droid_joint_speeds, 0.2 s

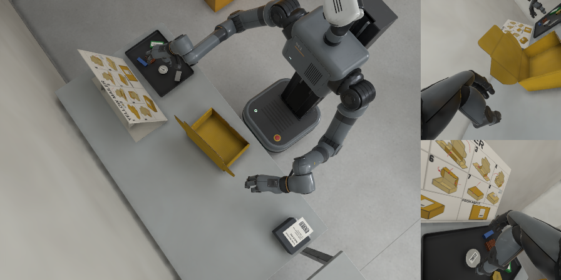R joints 11 39 -2 104 5 -86 55, 578 -471 117, 8 -10 -99, 69 -71 13, 84, tips 17 -4 124, 28 97 125, 6 97 125, -13 40 67. L joints 15 20 13 122 49 -86 -31, 576 270 194, 35 -9 -93, -68 66 -32, 40, tips 17 -19 123, 26 -75 125, 6 -75 125, -13 -40 67. Torso joints 614. Base. Camera 792 248 1511, -13 -18 -97, -81 58 0

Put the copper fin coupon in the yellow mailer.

[0.23, -0.08, 0.06, -0.44, -0.19, -0.23, 0.40, 0.13, 0.000, 0.000, 0.000, 0.000, 0.000, 0.000, 0.000, 0.000, 0.000, 0.000, 0.000, 0.000, 0.00, 0.00, 0.00, 0.00, 0.00, 0.00, 0.00, 0.58, 0.000, 0.000, 0.000, 0.000, 0.000, 0.000, 0.000, 0.000, 0.000, 0.000, 0.000, 0.000, 0.000, 0.000, 0.000, 0.00]
